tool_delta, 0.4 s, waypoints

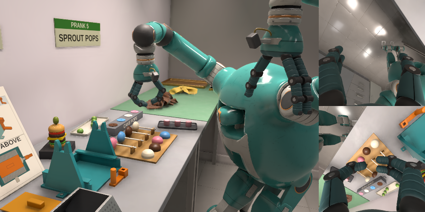R -32 228 870, 7 99 9, -88 11 -47, 19, tips 0 -20 129, 12 16 130, -12 16 130. L 242 117 532, 0 100 0, -35 0 94, 126, tips 0 75 145, 12 -74 147, -12 -74 147. Base. Camera 1283, 1 26 97, 100 -3 0

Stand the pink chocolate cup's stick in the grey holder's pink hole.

R484515521505501553503t500499501i500503501m500503501 L500500500 B500500500
